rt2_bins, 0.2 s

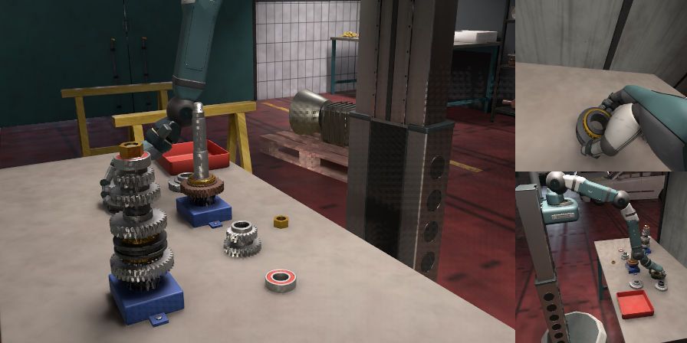R 636 -141 801, 30 29 -91, 70 -72 0, 68, tips 15 5 124, 21 88 126, 3 88 126. Base. Camera 983 873 1201, -54 -78 -31, -82 58 -2

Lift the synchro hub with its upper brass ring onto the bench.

0 128 128 127 128 129 128 91 126 100 132 129 146 130 127 139 130 128 128 128
